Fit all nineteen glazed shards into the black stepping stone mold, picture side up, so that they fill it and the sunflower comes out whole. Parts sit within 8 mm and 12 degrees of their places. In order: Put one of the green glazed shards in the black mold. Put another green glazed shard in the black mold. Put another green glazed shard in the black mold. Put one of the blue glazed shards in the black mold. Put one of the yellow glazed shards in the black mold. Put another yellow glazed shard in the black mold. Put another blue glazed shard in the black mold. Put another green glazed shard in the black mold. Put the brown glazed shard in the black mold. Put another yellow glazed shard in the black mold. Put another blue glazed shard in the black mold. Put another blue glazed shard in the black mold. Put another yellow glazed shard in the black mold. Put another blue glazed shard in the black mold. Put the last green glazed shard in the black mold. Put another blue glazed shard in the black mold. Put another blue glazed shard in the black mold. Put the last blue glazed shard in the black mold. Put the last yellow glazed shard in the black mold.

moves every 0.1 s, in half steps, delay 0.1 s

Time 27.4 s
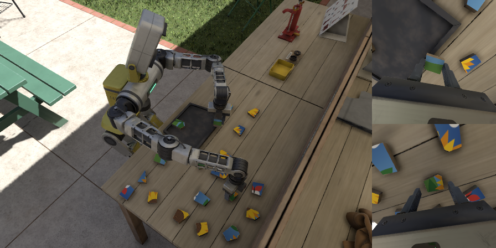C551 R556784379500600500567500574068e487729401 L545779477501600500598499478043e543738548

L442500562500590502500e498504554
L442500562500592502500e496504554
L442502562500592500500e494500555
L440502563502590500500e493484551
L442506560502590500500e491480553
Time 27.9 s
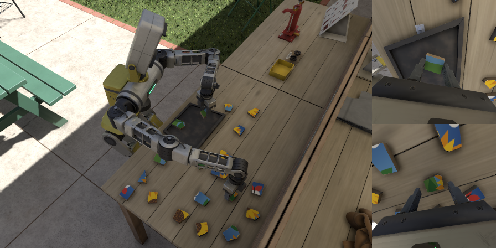C551 R556784379500600500567500574068e487729401 L527779495500600499540499409043e541737566

L445508557500590502500
L454512549500586502500
L464514539500576500500
L475510526500556500500
L485506516500534500500
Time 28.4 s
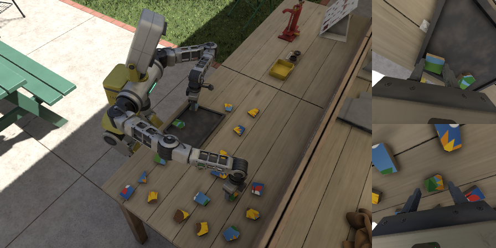C551 R556785379500600500567500574068e487728401 L515782508500600500471500404043e539738575

L493504508500516500500
hold
hold
hold
R500508500500500500497 L500502500
R500516500 L500506500
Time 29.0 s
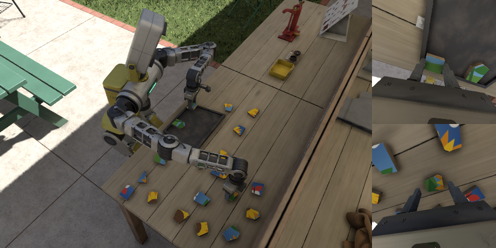C551 R556784379500600500567500574068e487728401 L513783510500600500456500410043e538739577

R500522500 L500516500
R500522500 L500524500
R500520500 L500522502
R500518500 L499514504
R500510500
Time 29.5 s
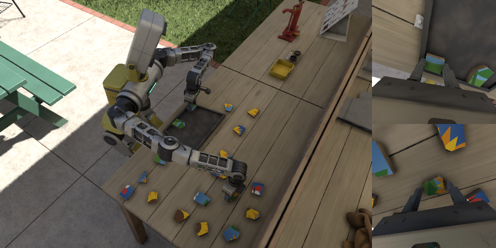C551 R556790379500600500567500574065e487731401 L513787510500600500456500410043e538741577

R500504500500498500476 L500504502500500500510
L500502500500500500505
hold
hold
hold
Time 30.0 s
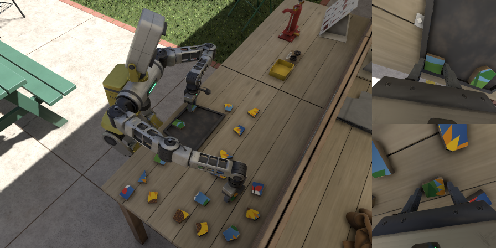C551 R556791379500600500567500574065e488731401 L513788510500600500456500410048e537742578

hold
R500498500 L500496500
R500480500 L500482500
R498462502 L502468500
R493456516500504500500 L513466501500498500500
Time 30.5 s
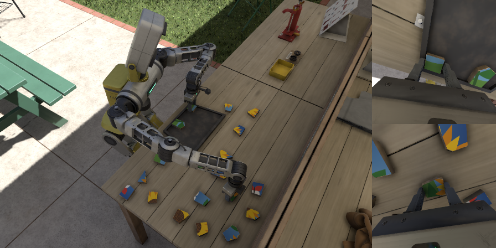C551 R556790379500600500567500574049e487731401 L513786510500600500456500410048e538741578

R489462533500510500500 L529470502500496500522
R478468556500518500500 L554478502502494500500
R468474579500522500500 L572486502500492500500
R461484599500530500500 L591494504500490500500
R456492616502540500500 L606500505500488500500
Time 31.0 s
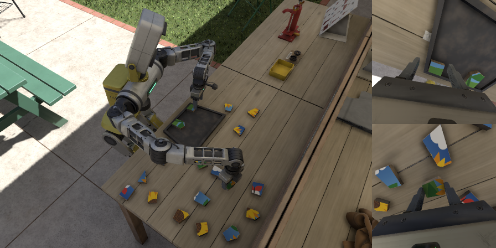C551 R551780390500600500575500566049e479723393 L524779511500600500460500408070e537737581

R454498623502546502500e477474491 L614506505500486500500
R452498625502546502500 L614514505500484500500e502498498
R453498627502548502500 L608518505500486498500
R452500625502548500500 L599518503500488498500
R452500625500548500500 L576518501502492498500
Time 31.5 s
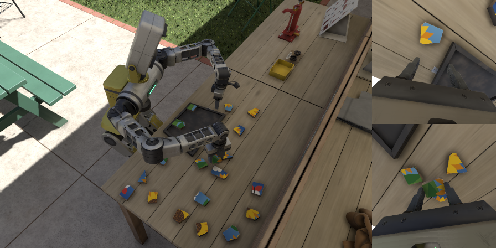C551 R539779422500600500595500532049e474717391 L553782512499600500472499404070e536738582

R453500627500548502500 L549516501502496498500
R455498627502548500500e536470543 L527510500500498498500
R454500625502548500500e538468549
R452500623502548500500
R452502623502548502500
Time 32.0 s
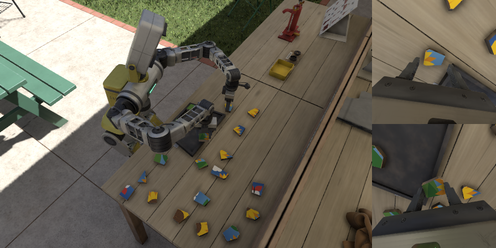C551 R526779455500600500599500488049e481710400 L565785513499600500476500403070e537738579

R454504625502548500500
R454508623500546500500
R454510617500540500500
R460510605502534500500e529482592
R469510581502526500500
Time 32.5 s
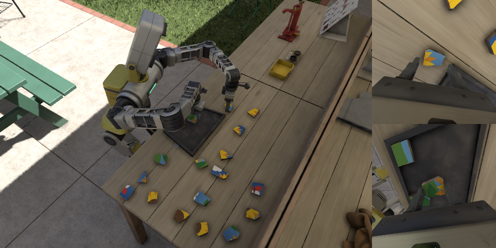C551 R513781488500600499586499450049e493704422 L565785513500600500476500403070e537738579

R481508551500516500500
R491504525500508502500
R498500509
R500500502502500500500
hold
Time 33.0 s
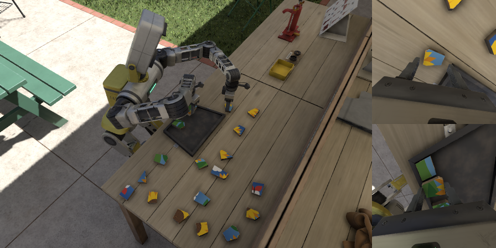C551 R508782500500600500579500438049e495703434 L565785513500600500476500403070e537738579

L500500500500500500497
R500502498 L500504500
R498504498500498500500 L498512502
R498512498 L498518502
R498522500 L498522502
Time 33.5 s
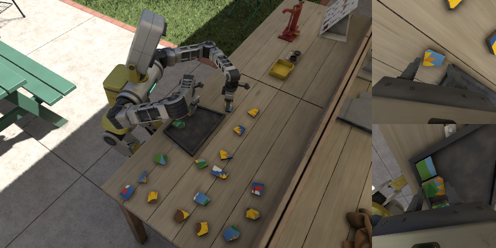C551 R508783500500600500579500439049e495703433 L565786513500600500476500403067e537739579

R498524502 L500522500
R499518506 L500518500
R501510504 L500512500
R500506502500500500510 L500506500500500500476
R500502500500500500505
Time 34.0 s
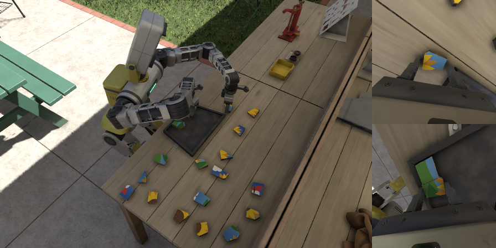C551 R507788501500600500579500439049e497705435 L564791513500600500476500403067e537741580

hold
hold
hold
R500488500 L500486500
R500472500 L500468500500498500500
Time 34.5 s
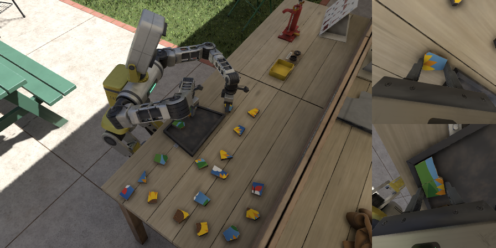C551 R507788501500600500579500439054e497705435 L565791513500600500476500403051e537741580

R501464487500504500500 L498456498500492500500
R502466473500510500510 L493458497500480500500
R503476442500520500500 L485466497500460500500
R507484410500530500500 L478472495500440500500
R509490385500542500500 L470482492500424500500
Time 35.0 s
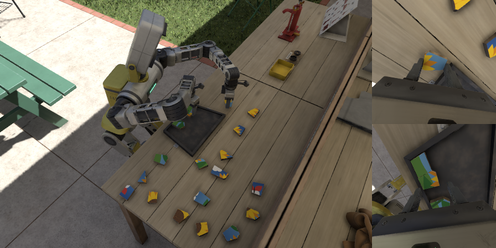C551 R508780495500600500574500433064e493701428 L563782513500600500492500400051e537738579

R511496373500550500500 L463490492500416500500
R510500369498556500500e434494406 L459496493500412502500
R510500369498560502500e427498414 L457498491500412502500
R512500368500562500500e425506422 L455500490500412502500e502494498
R511500366500562500500e422510427 L455500490500412500500
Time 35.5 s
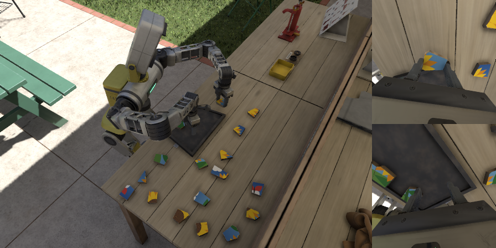C551 R511779461500600500536500407064e477700402 L553779511500600500563500422051e537738580

R511500366498560500500 L457500489500412500500
R511500366498560500500 L457500491500412502500
R511500366498560500500 L457500489500412502500
R512500368498560500500 L457500489500412500500
R512500368498560500500e449536466 L455500490500412500500
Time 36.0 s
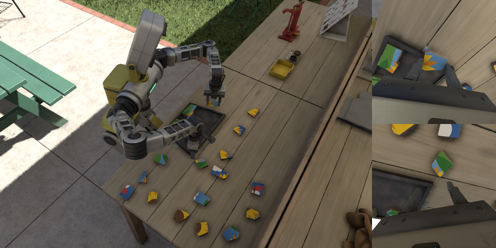C551 R514779426500600501480501402064e457705385 L541779508500600500600500492051e538737579

R511500366498560500500e457540471 L455500492500412502500
R511500366500560500500e466540477 L457504491500412502500
R512500368498560500500 L459508491500412500500
R512502368498560500500 L463510492500414500500e504498491
R512502368498560500500 L470512494500420502500e503498493
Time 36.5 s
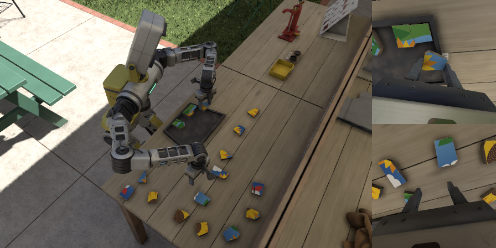C551 R517779390500600501431500428064e447714378 L530780505500600500575500566051e539738575

R512506368498560500500 L480510494500438502500
R514512368498558498500 L487510495500460500500
R513518374498550498500 L493506497500480500500
R512518387498540498500 L498502500
R510516416498528500500
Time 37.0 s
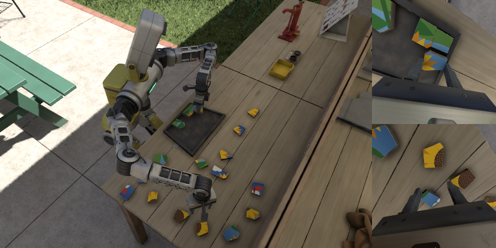C551 R520782355500600501404500474064e452718378 L525783504500600500535500594051e539738573

R509514447498518500500
R509508475500508498500
R506502490
hold
hold
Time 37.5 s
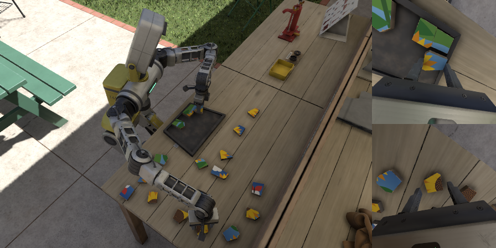C551 R521785342500600501401500489064e461723381 L525783504500600500535500594051e539738574

hold
hold
R500506500498500500497 L498500500
R500514500 L496504501500498500500
R500520498 L496516501
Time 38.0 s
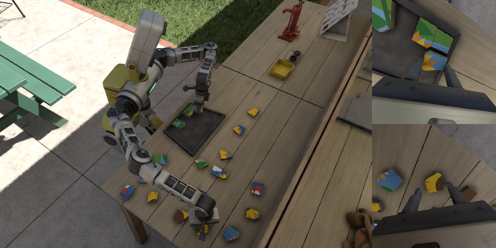C551 R522785342500600500401500489062e461723381 L525783504500600500535500594051e539738574

R502522498 L498524500
R502520500 L497522503
R500516502 L495514503
R500510500 L497508503
R500504500500500500476 L498504500500500500510
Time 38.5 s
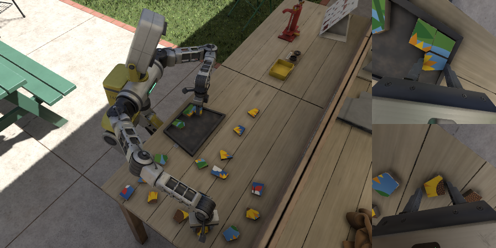C551 R522790342500600500401500489061e462725381 L524787504500600500534500594051e539740574

R500502500 L500502500500500500505
hold
hold
R500496500 L500496500
R500480500 L500482500
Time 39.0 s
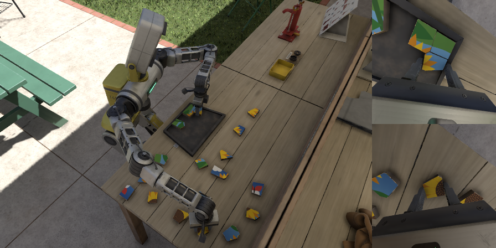C551 R522791342500600500401500489046e462725381 L523788505500600500534500594056e539741575

R500464502 L502468500
R500458516500494500500 L514466497500494500500
R500460535500488500500 L531470493500486500509
R498468564500478500500 L561478488500472500500
R498476591502466500500 L586484483500460500500
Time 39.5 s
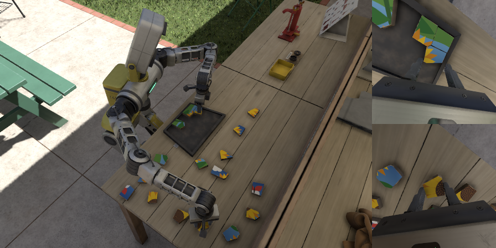C551 R522783345500600499401500484046e459721380 L527781504500600500530500596065e539737574

R499486613502454502500 L608492478500446500500
R499492623500446502500e473480498 L618496478500436500500e507490476
R499498625500442500500e482480502 L622498477500432498500e509488467
R497500626502440500500 L620494477500432498500
R498500628502438502500 L612494477500442498500
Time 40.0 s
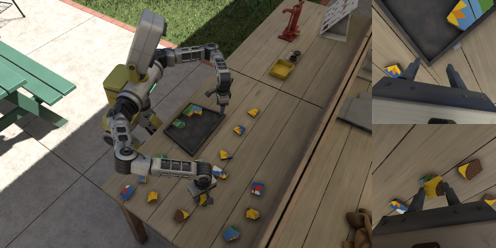C551 R521779374500600499416500445046e449715379 L555779499499600500480500598065e541735568

R498500628502438502500 L598494480500452498500
R500500627502438500500 L573494486500468498500
R500500627502440500500 L545496492500480498500
R500500627500440500500e546480524 L521498495
R498500628500438500500e554478531
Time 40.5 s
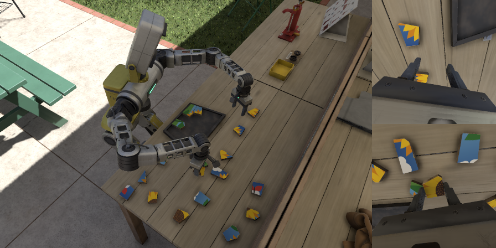C551 R520779408500600500459500409046e454712381 L577777494499600500444499583065e543734557

R497500626500438502500e559482534
R497500626502440502500e564488541
R499500625502440500500e569488550
R497500626502440500500
R497500626500440500500
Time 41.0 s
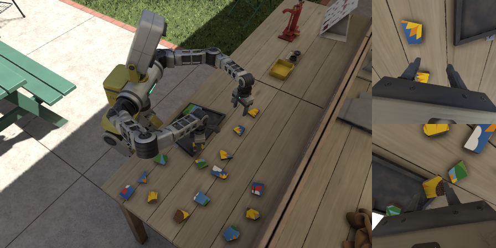C551 R519779442500600500515500401046e470707391 L578777494500600500444500583065e543734556

R499502625500440500500
R499504625502442500500
R499506623502444500500
R497510615500452500500e554504586
R498510601500462500500e543504583
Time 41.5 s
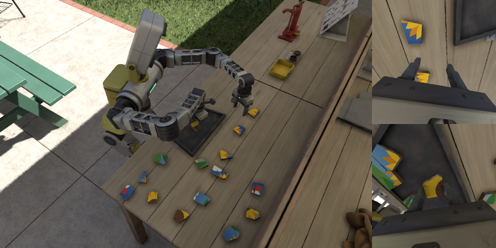C551 R518780475500600500564500424046e489708412 L578777494500600500444500583065e543733556

R500508572502474500500
R501506543502484500500
R500504520
hold
hold
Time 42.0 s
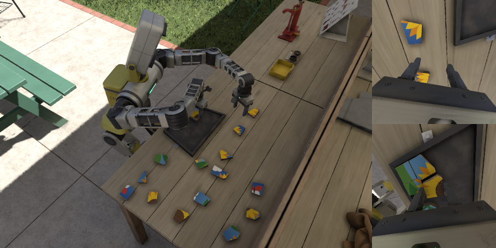C551 R518782492500600500580500440046e496709426 L578777494500600500444500583065e543734556

hold
hold
R500502498500502500500 L508500507
R500506498 L516500515
R500514500500502500500 L528500526
R500520500 L536500533
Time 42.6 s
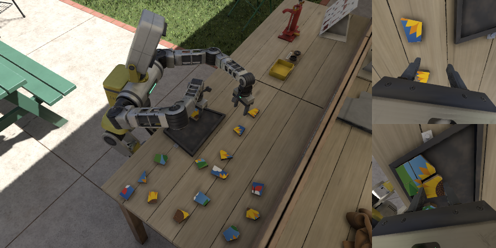C551 R518783492500600500579500439046e496710426 L580777496500600500444500583065e543734557

R500516502 L531500530
R500508502 L521500520
L510500510
R500502500500500500510
R500502500500500500505
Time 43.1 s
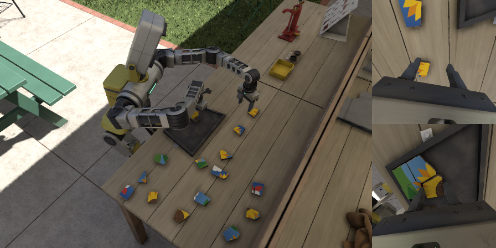C551 R518786492500600500579500438046e497711426 L586777502500600500444500583065e542733559

hold
hold
R500498500
R500484500
R502472498
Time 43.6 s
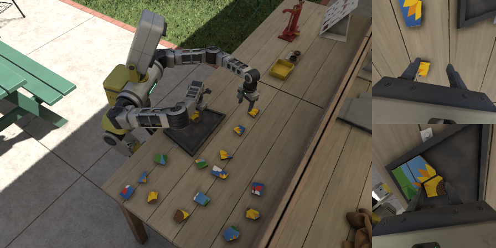C551 R518786492500600500579500438051e497711426 L586777502500600500444500583065e542733559

R507468484502504500500
R515474466503508497509
R527484437507512494500
R539490409508518492500
R548496387512528489500
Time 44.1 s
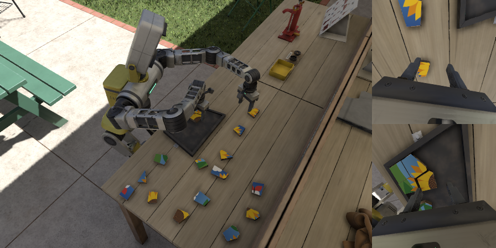C551 R521780485502600503575500434060e493709419 L586777502500600500444500583065e542733559

R551500378513532485500
R552500376513534483500
R552500376512536481500e434514427
R554500375512536481500e435514437
R554500375510536479500
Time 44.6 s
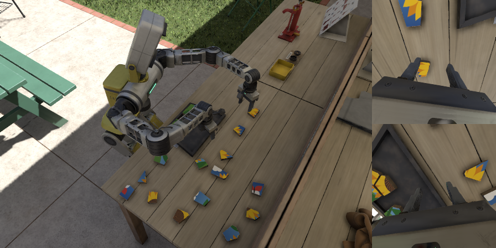C551 R535779453518598512553500415060e477713395 L586777502500600500444500583065e542733559

R554502375508536480500
R552500376505536478500
R552498376505536478500
R554500375505536476500
R554500375503536477500
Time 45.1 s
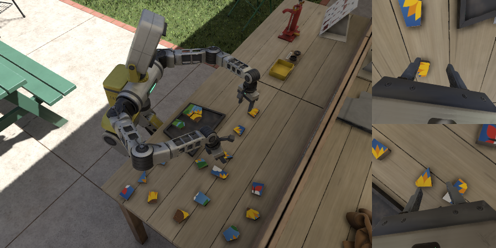C551 R550779420540591509522500403060e463719383 L586777502500600500444500583065e542733559

R552500376501536477500
R554500375499536478500e500510498
R554502375497536476500
R555504377495536477500
R553508380495534479500
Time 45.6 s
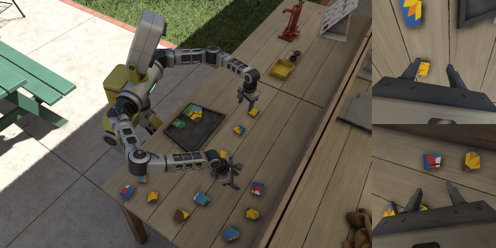C551 R564779386559580494489500401060e461723381 L586777502500600500444500583065e542733559

R551510388496528482500
R544512402495524485500
R533510429495516489500
R521508458497510495500
R511502483
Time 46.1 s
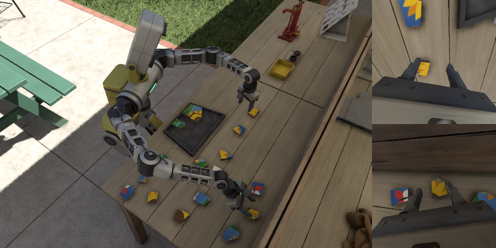C551 R576782358567571476466500406060e469731385 L586777502500600500444500583065e542733559

R505500497
hold
hold
R500508502500500498497
R500516502
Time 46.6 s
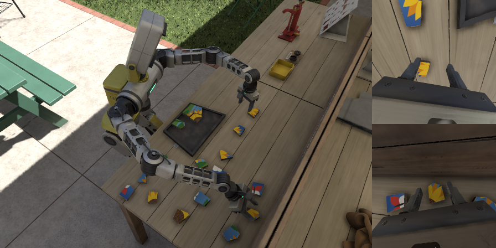C551 R577783356567570474464500407060e471732386 L586777502500600500444500583065e542733559

R500524502500502500500
R500526502
R500526500
R500524498
R500516500
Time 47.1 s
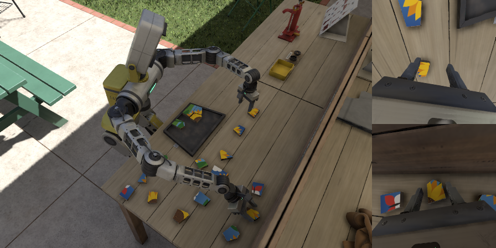C551 R577789356567570473463500407057e472734387 L586777502500600500444500583065e542733559

R500506502500500500476
R500502502
hold
hold
hold
R491498506
